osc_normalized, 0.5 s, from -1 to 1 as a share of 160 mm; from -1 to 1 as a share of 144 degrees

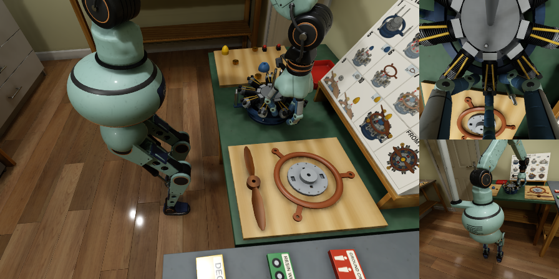R 439 -264 869, 0 4 -100, 94 -34 -2, 39, tips 0 -27 146, 24 14 147, -24 14 147. Base. Camera 194 -765 1342, 3 67 -74, 100 -8 -4

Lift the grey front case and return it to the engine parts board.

[0.010, -0.093, 0.296, 0.000, 0.000, 0.004, 0.35, 0.000, -0.034, 0.000, 0.032, 0.020, 0.000, -0.039, 0.023, 0.005, 0.000, 0.000, 0.000]
